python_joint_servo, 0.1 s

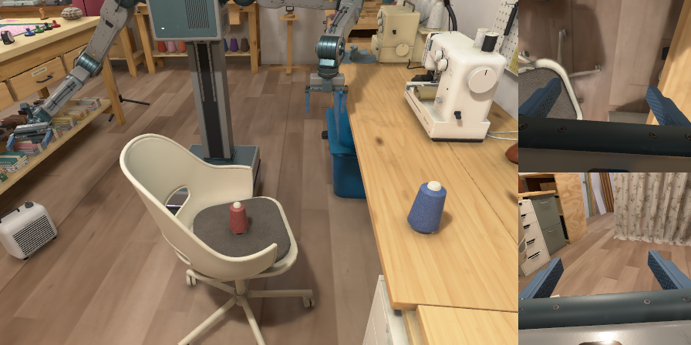R joints -7 43 76 -26 36 -116, 574 -513 709, 91 41 -7, 41 -91 2, 110. L joints -17 83 108 78 -76 18, 412 557 790, 0 0 -100, 0 100 0, 110. Torso joints 644. Camera 1533 484 1275, -82 -13 -56, -12 99 -4
right.servo_j([-0.126, 0.759, 1.318, -0.461, 0.633, -2.022])
right.gripper.move(0.110)
left.servo_j([-0.298, 1.451, 1.881, 1.366, -1.325, 0.318])
left.gripper.move(0.110)
torso.move(0.644)

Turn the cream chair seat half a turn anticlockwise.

right.servo_j([-0.123, 0.753, 1.310, -0.464, 0.639, -2.026])
left.servo_j([-0.277, 1.416, 1.877, 1.341, -1.356, 0.309])
torso.move(0.618)
